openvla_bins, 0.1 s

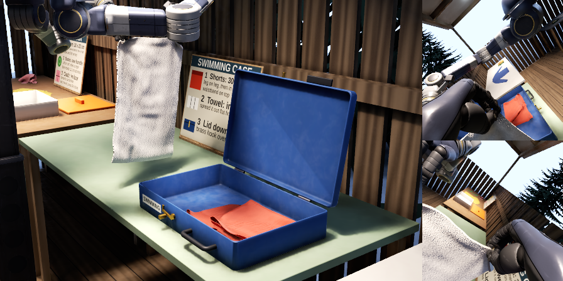R -131 -366 1938, -19 77 61, -42 -62 66, 0, tips 16 47 121, 22 59 126, 4 51 122, -13 51 122, -28 53 109. L -313 -345 1824, 26 96 -8, -53 20 82, 0, tips 14 -47 121, 23 -51 125, 4 -52 124, -12 -48 122, -28 -50 109. Base. Camera 716, -1 -96 -28

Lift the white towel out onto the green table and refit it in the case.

128 125 127 128 128 128 0 128 128 128 128 128 128 128 128 128 128 128 128 128 128 128 128 125 127 128 128 128 0 128 128 128 128 128 128 128 128 128 128 128 128 128 128 128 128 128 128
